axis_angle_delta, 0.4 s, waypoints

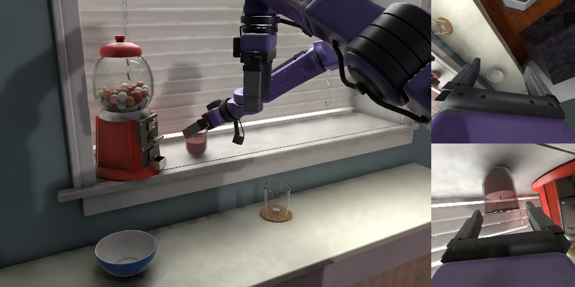R 751 -473 910, 80 -26 -53, 31 95 0, 94. L 493 -87 1102, 0 0 -100, 0 100 0, 94. Camera 346 671 1273, 28 -91 -32, -96 -29 0

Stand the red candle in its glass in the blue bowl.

right position: 0.7 -0.3 -1.4; rotation: -0.41 -0.86 0.29 0.2
left position: 0.0 0.0 0.0
